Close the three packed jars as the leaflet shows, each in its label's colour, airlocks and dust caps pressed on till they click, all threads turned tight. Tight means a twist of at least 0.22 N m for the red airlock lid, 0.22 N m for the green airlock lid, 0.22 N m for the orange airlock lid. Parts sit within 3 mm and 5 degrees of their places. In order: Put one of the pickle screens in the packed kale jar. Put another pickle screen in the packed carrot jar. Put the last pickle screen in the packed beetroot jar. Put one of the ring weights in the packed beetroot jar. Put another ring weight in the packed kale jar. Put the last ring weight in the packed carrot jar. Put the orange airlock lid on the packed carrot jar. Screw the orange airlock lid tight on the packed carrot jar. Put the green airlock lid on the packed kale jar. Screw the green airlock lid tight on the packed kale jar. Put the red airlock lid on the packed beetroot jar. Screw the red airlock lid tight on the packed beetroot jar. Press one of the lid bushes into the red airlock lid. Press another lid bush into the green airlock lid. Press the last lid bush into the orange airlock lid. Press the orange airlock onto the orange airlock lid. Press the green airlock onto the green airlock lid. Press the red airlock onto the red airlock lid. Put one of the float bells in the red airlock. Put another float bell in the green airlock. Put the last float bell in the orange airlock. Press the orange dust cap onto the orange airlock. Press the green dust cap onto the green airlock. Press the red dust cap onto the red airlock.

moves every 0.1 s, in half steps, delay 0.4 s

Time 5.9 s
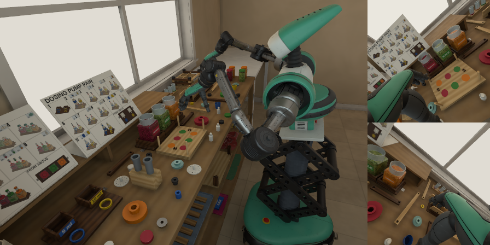C530 R529603578501600500411501545096t515488623i521606624m504606625r487607622l472604602e613590616 L501608467499600500589501455096t515512623i521394624m504394625r487393622l472396602e551612395

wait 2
R500502500e504496499 L500502500e502502501
Re506490500 Le506502502
Re511482499 Le508498502
Re513480498 Le512496502
Re515478499 Le514494502
Re515474499 Le516492501
Re515476499 Le516492501
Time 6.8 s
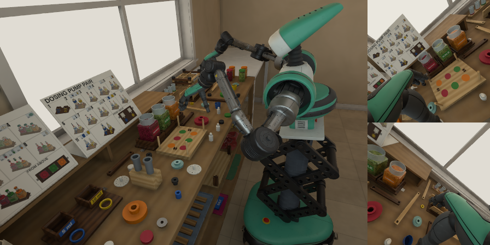C530 R529603578500600500411500545096t515488623i521606624m504606625r487607622l472604602e614589616 L501609467500600500589500455096t515512623i521394624m504394625r487393622l472396602e551612395

Re513474498 L499500502e518490502
Re513472498 L501498503e521486500
Re511474497 L502498501e519486500
R502500501e509480499 Le515490499
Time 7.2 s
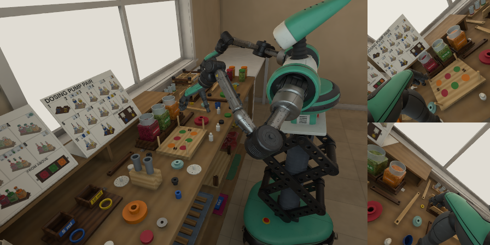C530 R529603578500600500411501545096t515488623i521606624m504606625r487607622l472604602e617584615 L501609467500600500589500455096t515512623i521394624m504394625r487393622l472396602e554611396

Re506486500 L500500500e511492499
R500498500 Le507494498
hold
R500500500
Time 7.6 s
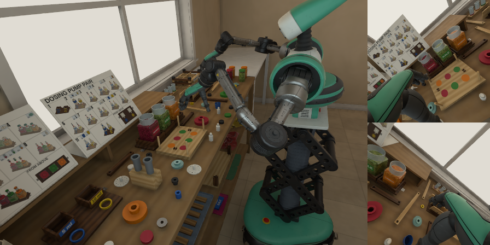C530 R529603578501600500411501545096t515488623i521606624m504606625r487607622l472604602e619578615 L501608467500600500589500455096t515512623i521394624m504394625r487393622l472396602e558608396

hold
hold
hold
R501498498
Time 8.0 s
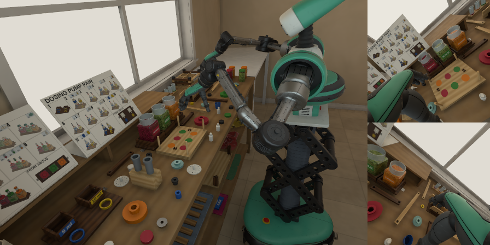C530 R529603578501600500411501545096t515488623i521606624m504606625r487607622l472604602e620576615 L501609467500600500589500455096t515512623i521394624m504394625r487393622l472396602e560607396

R502502494496500501500
R503508484487500500500
R504512474480502498500
R505516464472504497500e502504501
R507518454461506496500e506506502
R512518445453508495500e513512506
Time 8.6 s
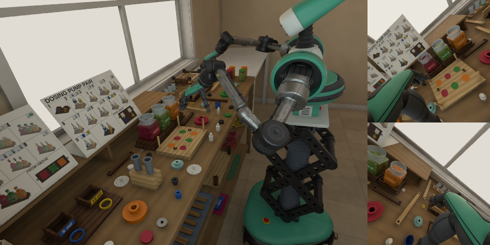C530 R529604577500600498411501545096t515488623i521606624m504606625r487607622l472604602e620576615 L501609467500600500589500455096t515512623i521394624m504394625r487393622l472396602e560607396

R515514435446510493500e513516506
R517510428439512489500e513518506
R518498424431516486500e513518504
R519490420424522482500e517522506
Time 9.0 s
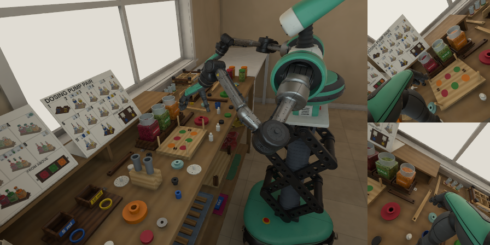C530 R530607568503597475412514546096t515488623i521606624m504606625r487607622l472604602e621578615 L501608467500600500589500455096t515512623i521394624m504394625r487393622l472396602e560607396

R519476422415526477500e521522507
R515460427409530470500e521522507
R506438441404536467500e522524505
R495416458397540462500e525522506
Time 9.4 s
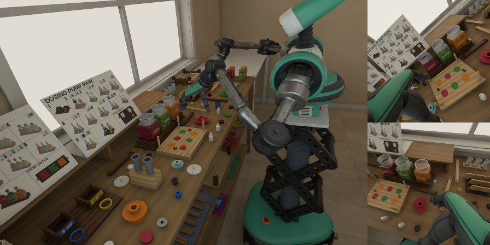C530 R534608551505575434420542542096t515488623i521606624m504606625r487607622l472604602e623581616 L501608467500600500589500455096t515512623i521394624m504394625r487393622l472396602e559607396

R480398485390546458500e526524504
R463386517384548454500e526524504
R452384552379550451500e528522505
R445396587375552445500e532518506
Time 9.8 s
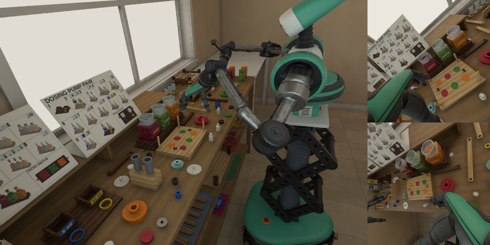C530 R536596536496519402441579518096t515488623i521606624m504606625r487607622l472604602e627586617 L501608467500600500589500455096t515512623i521394624m504394625r487393622l472396602e559607396

R442416620372550442500e534520505
R445442644368548441500e535520503
R452476661367546438500
R462512669367546438500
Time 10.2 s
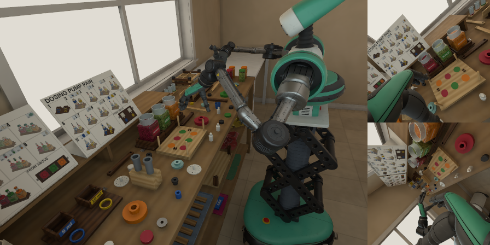C530 R527570542457450425469587461096t515488623i521606624m504606625r487607622l472604602e633590618 L501609467500600500589500455096t515512623i521394624m504394625r487393622l472396602e560607396

R474542670366546440500
R491566665369548445500
R507580654374550449500
R525588636384552454500e525510500
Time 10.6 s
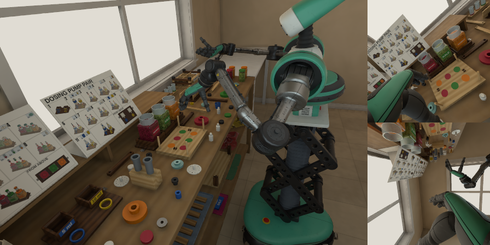C530 R514560575416446503475534409096t515488623i521606624m504606625r487607622l472604602e639593619 L501608467500600500589500455096t515512623i521394624m504394625r487393622l472396602e560607396

R541586614396554458500e521510499
R554586593405552461500e521508499
R563580571413550463500e519500500
R568578551421548464500e516498501
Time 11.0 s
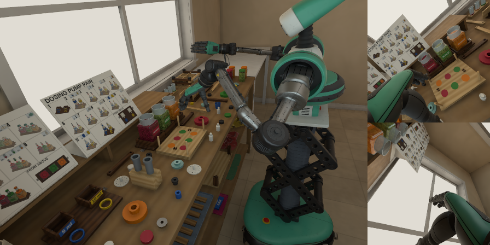C530 R512577610417512555444467424096t515488623i521606624m504606625r487607622l472604602e646595620 L501608467500600500589500455096t515512623i521394624m504394625r487393622l472396602e560607396

R571566535429544467500e515498500
R570556523436540469500e515498500
R570546512444538471500e515496500
R567536507454534473500e513496500
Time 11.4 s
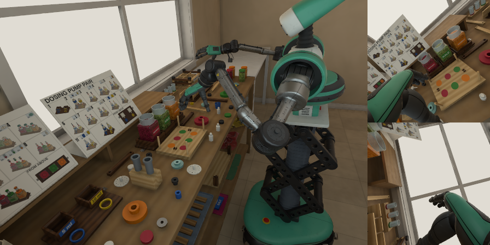C530 R525597628450569552414453479096t515488623i521606624m504606625r487607622l472604602e651596619 L501608467500600500589500455096t515512623i521394624m504394625r487393622l472396602e560607396

R560526503462530475500e506496500
R554518501467526479500e506498500
R544512500474522483500
R536508499480516485500
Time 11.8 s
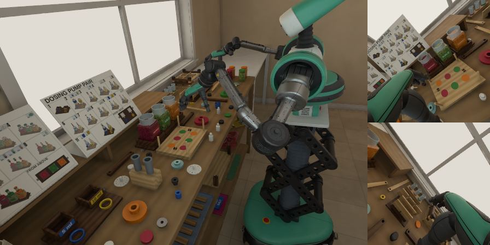C530 R540610631479594525406473521096t515488623i521606624m504606625r487607622l472604602e654595620 L501608467500600500589500455096t515512623i521394624m504394625r487393622l472396602e559607396

R528504498487512489500
R517502499492508493500
R509500499
R503500499499500497500
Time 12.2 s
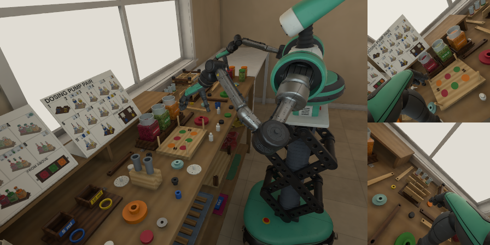C530 R551614630495600506409493541096t515488623i521606624m504606625r487607622l472604602e657595619 L501608467500600500589500455096t515512623i521394624m504394625r487393622l472396602e559607396

hold
hold
hold
hold
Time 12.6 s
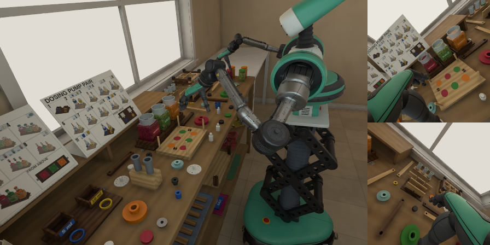C530 R555614630500600500411499545096t515488623i521606624m504606625r487607622l472604602e657594620 L501608467500600500589500455096t515512623i521394624m504394625r487393622l472396602e559607396

Li501500500r500508501l500501501
Li502500500m501500500r500538496l502520507
Lm502500500r502563471l505552498
Li502500500r502554450l507563471
Lr502528451l505542452
Lr501505472
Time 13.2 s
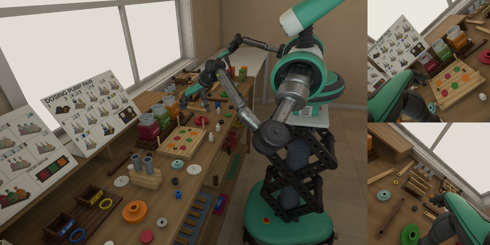C530 R555614630500600500411500545096t515488623i521606624m504606625r487607622l472604602e657594620 L501608467500600500589500455096t515512623i522395624m504394625r487398622l472397603e559607396

Ll500500482
Lr500499497
L497504491t500495501i500508501m500506500r500500499l501500498
L493514475t500489501i500514501m500511500r500500499
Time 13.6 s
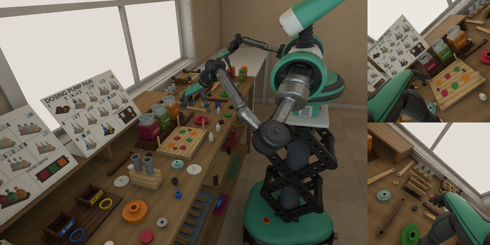C530 R555614630500600500411500545096t515488623i521606624m504606625r487607622l472604602e657594620 L501608467500600500589500455096t515512623i524395624m506394625r489460572l479462570e559607396

L489526455t500489501i500514501m500512500
L485538436t500487500i500511500m500512500
L480548424500500500500t500488500i500511500m500512500
L481556422t500487500i500511500m500512500
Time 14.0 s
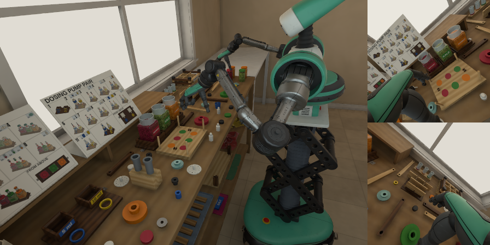C530 R555614630500600500411500545096t515488623i521606624m504606625r487607622l472604602e657594620 L501609466499600500589500455096t515510624i524400625m506397625r490460567l479461560e560607396

L481562429500502500500t500487500i500511500m500512500
L483570436t500488500i500511500m500512500
L484578444t500490500i500505500m500510500
L487584456t500498500i500505500m500505500
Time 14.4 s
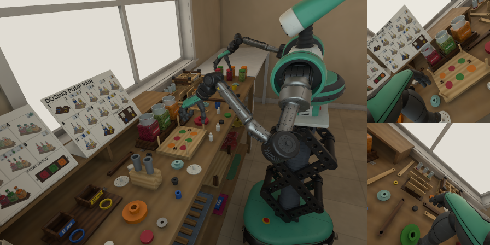C530 R555614630500600500411500545096t515488623i521606624m504606625r487607622l472604602e657594620 L497618452500600500589500455064t515494624i524416626m506413625r490460566l479461560e569617396

L491584468t500498500i500502500m500503500
L496578480i500503500
L497568489t501488498i499507498m500506498r500500498l500500498
L499554496t500499500i500501500m500501500r501500500l500500499
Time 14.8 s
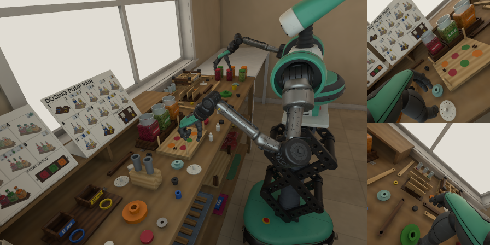C530 R555614630500600500411500545096t515488623i521606624m504606625r487607622l472604602e657594620 L494633439500600500589500454038t515480624i524427626m506427625r490460566l479461560e580626397

L500536500t499500500i500498500r500500501
Lt499504501r500500501l500500501
hold
hold
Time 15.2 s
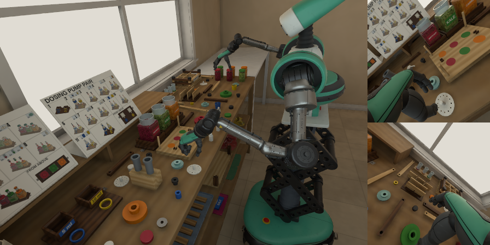C530 R555614630500600500411500545096t515488623i521606624m504606625r487607622l472604602e657594620 L493649435500600500589500454028t516475624i523432625m506431624r490460565l479461559e588631399

L500500500
L500502500t500496500i500503500m500503500
L501516496502500501500t500494500i500505500m500505500
L502530494t500494500
L502542494t500495500i500505500m500505500
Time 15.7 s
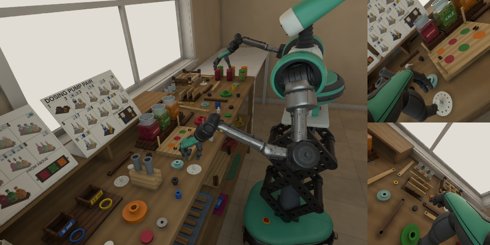C530 R555614630500600500411500545096t515488623i521606624m504606625r487607622l472604602e657594620 L493652435500600500589500454034t515478624i524429625m506429625r490460566l479461560e589632400

L501544496t500495500i500505500m500505500
L501538498t500496500i500505500m500505500
L500528500t500495500i500505500m500505500
L500516500t500495500i500505500m500505500
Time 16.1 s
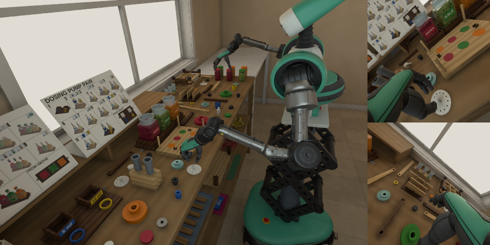C530 R555614630500600500411500545096t515488623i521606624m504606625r487607622l472604602e657594620 L493656434500600501589500454024t515472625i524433625m506434625r490460566l479461560e591633401

Lt500495500i500505500m500505500
Lt500495500i500505500m500505500
Lt500495500i500506500m500505500
Lt500500499i500501500m500505500
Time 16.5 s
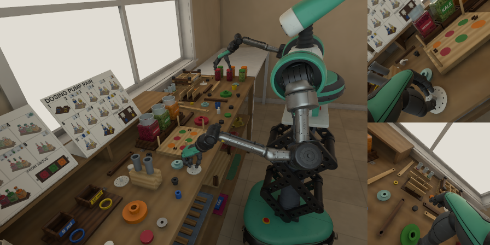C530 R555614630500600500411500545096t515488623i521606624m504606625r487607622l472604602e657594620 L494664434500600500589500454012t515467625i524439625m506440625r490460566l479461560e593634402

Lt500496499i499503499m500501499
Lt501491497i499504498m500502498r500500498l500499498
Lm500501498r500500497l501500497
L500496500t501493498r500500497l501500497
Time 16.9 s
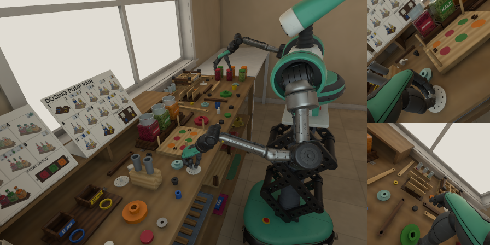C530 R555614630500600500411500545096t515488623i521606624m504606625r487607622l472604602e657594620 L494664434500600500589500454004t515464625i524443626m506445626r490460566l479461560e594634402

L500484500r500500497l501500498
L500466500m500503499r500500497l500499498
L502444501
L502428501t501493498r500499498l500499498
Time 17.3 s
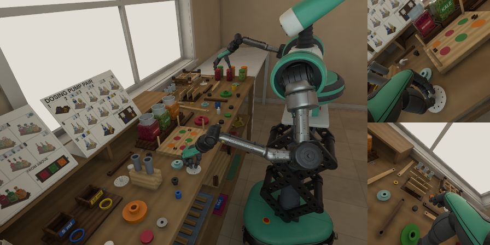C530 R555614630500600500411500545096t515488623i521606624m504606625r487607622l472604602e657594620 L494664434500600500589500454003t515463625i524443626m506445625r490460564l479461557e594634402

L500412500
L499404497r500499498
L500402500t501492498i499505499l500500499
L500402500r499499498
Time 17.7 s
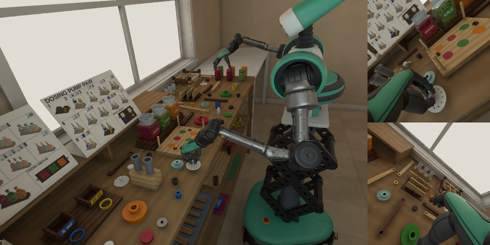C530 R555614630500600500411500545096t515488623i521606624m504606625r487607622l472604602e657594620 L494656434499600500589501454003t515463625i524444626m506445625r490460561l479460555e592633401

L501402498i498506498
L501404498l500499499
L500412500498500499500r500499499
L500422500
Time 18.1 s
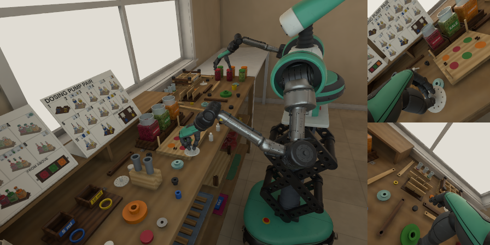C530 R555614630500600500411500545096t515488623i521606624m504606625r487607622l472604602e657594620 L494636434499600501589501454003t515462625i525443626m506445625r490459559l479459554e585628398

L501438498
L501454498
L500474500
hold
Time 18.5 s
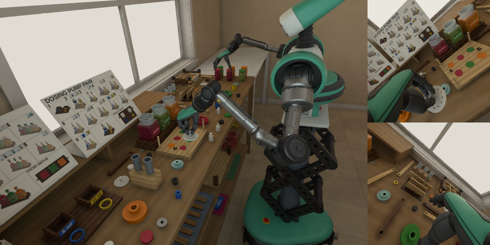C530 R555614630500600500411500545096t515488623i521606624m504606625r487607622l472604602e657594620 L494617434499600500589501454003t515462625i524444626m506446625r490458558l478459553e576621395

hold
hold
L498500499
L497502503
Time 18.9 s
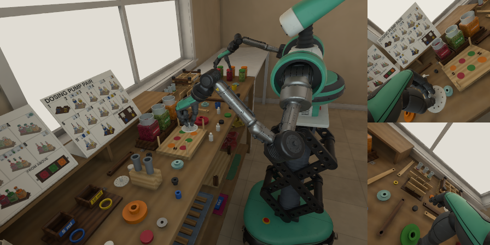C530 R555614630500600500411500545096t515488623i521606624m504606625r487607622l472604602e657594620 L494608434500600500589501454003t515462625i524444626m506446625r490458558l478459552e571615393

L491506510500498500500
L484512518e489504509
L479516527500498500500e482508517
L472518535e477510520
L469522545500498500500e472506522
L466524552e469506526
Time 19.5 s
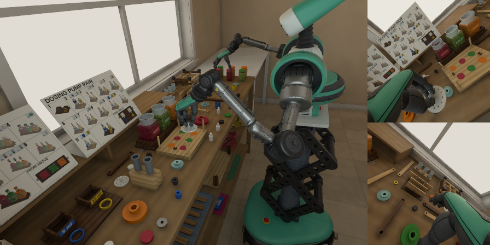C530 R555614630500600500411500545096t515488623i521606624m504606625r487607622l472604602e657594620 L493609435500600500589500455003t515462625i524444626m506446625r490458558l478459552e570615393

L463522562e465506531
L461520569e459504535
L462518580e455502542
L461516588e453500548
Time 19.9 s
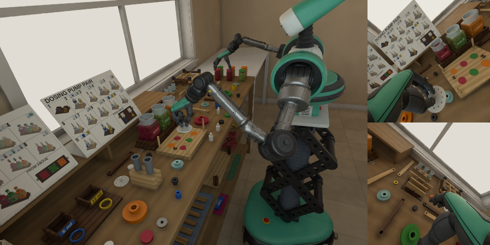C530 R555614630500600500411500545096t515488623i521606624m504606625r487607622l472604602e657594620 L487613442500600500590500456003t515462625i524444626m506446625r490458558l478459552e565616397

L462512597501502503500e449496553
L463508602501504503500e447492559
L466502607e446486562
L467494607502504501500e447478565
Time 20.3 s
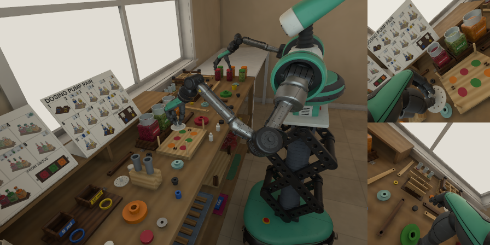C530 R555614630500600500411500545096t515488623i521606624m504606625r487607622l472604602e657594620 L479618456501600500590499456003t515462625i524444626m506446625r490458558l478459552e557616404

L471488604e452470564
L473484596e458464560
L476480587501500503500e462460553
L478480575e466460546
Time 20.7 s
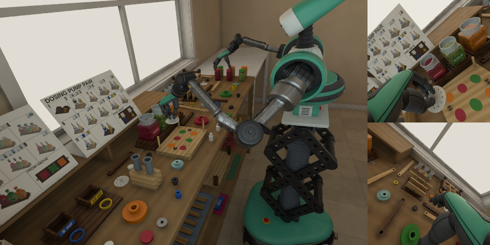C530 R554614630500600500411500545096t515488623i521606624m504606625r487607622l472604602e657594620 L471620477501600500589499455003t515462625i524444626m506446625r490458558l478459552e545614416

L478476562e473460539
L480476548502498501500e479462533
L485478535e485468527
L488484524e490476518
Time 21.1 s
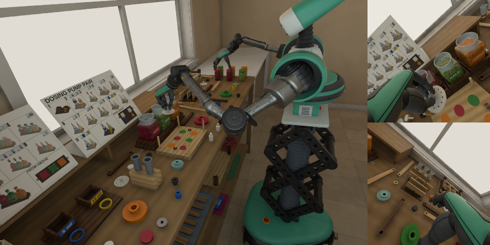C530 R554614630500600500411500545096t515488623i521606624m504606625r487607622l472604602e657594620 L465617497501600500588499453003t515462625i524444626m506446625r490458558l478459552e536607429

L493488517501498503500e492482512
L496492507
L497496501
hold
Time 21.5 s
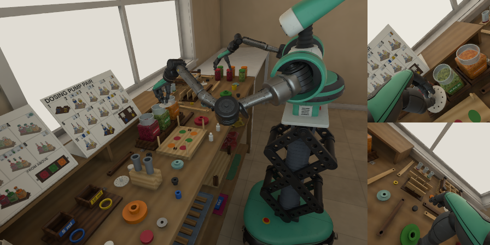C530 R554614630500600500411500545096t515488623i521606624m504606625r487607622l472604602e657594620 L461613508501600500589499454003t515462625i524444626m506446625r490458558l478459552e531599437

hold
L491502514
L480504529
L469506545
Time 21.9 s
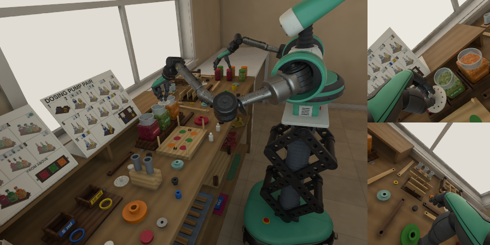C530 R555614630500600500411500545096t515488623i521606624m504606625r487607622l472604602e657594620 L460611510500600500589500455003t515462625i524444626m506446625r490458558l478459552e530597438

L462508553
L461508555
L465508550
L472506541
